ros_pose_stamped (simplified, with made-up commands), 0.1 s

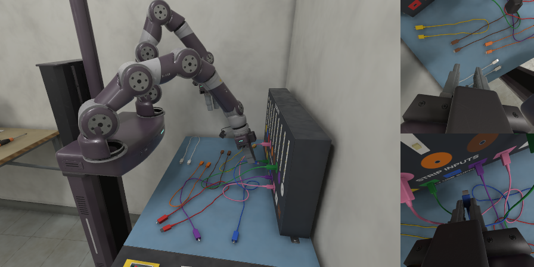R 523 85 98, 36 -7 -93, -18 -98 0, 15. L 340 290 256, 18 -16 -97, -68 -74 -1, 30. Base. Camera 464 -731 562, -17 90 -40, 98 17 -3
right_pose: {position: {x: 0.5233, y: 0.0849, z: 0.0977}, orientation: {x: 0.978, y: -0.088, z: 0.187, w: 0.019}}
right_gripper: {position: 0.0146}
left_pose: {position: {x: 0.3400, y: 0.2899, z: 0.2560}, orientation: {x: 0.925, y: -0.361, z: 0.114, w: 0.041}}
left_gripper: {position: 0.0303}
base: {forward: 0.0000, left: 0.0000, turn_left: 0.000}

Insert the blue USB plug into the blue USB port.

right_pose: {position: {x: 0.5406, y: 0.0932, z: 0.0749}, orientation: {x: 0.981, y: -0.033, z: 0.191, w: 0.005}}
right_gripper: {position: 0.0000}
left_pose: {position: {x: 0.3400, y: 0.2897, z: 0.2560}, orientation: {x: 0.924, y: -0.361, z: 0.114, w: 0.042}}
base: {forward: 0.0001, left: 0.0000, turn_left: 0.000}
